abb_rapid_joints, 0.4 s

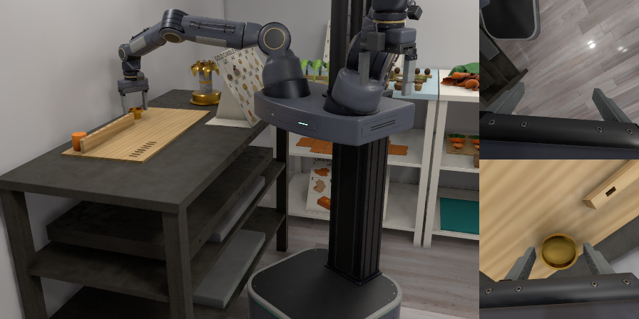R joints 40 68 -66 49 56 68 7, 338 -721 49, 0 0 -100, 100 0 0, 76. L joints 25 -3 -5 102 -18 71 -31, 311 439 328, 0 0 -100, 9 100 0, 110. Torso joints 584. Base. Camera 1226 1123 581, -57 -74 -35, -79 61 -3
T_ROB_R: MoveAbsJ [39.7,67.5,-66.3,49.1,55.8,68.3,6.9], vmax, fine, tool0;
T_ROB_R: g_MoveTo 76.2;
T_ROB_L: MoveAbsJ [25.4,-2.8,-5.3,102.4,-18.5,71.0,-31.3], vmax, fine, tool0;
T_ROB_L: g_MoveTo 110.0;
Set_torso [583.8];
Set_base [0.0,0.0,0.0];

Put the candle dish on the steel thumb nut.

T_ROB_R: MoveAbsJ [39.7,67.6,-66.3,49.1,55.8,68.4,6.9], vmax, fine, tool0;
T_ROB_R: g_MoveTo 51.2;
Set_base [-0.1,-0.1,0.0];
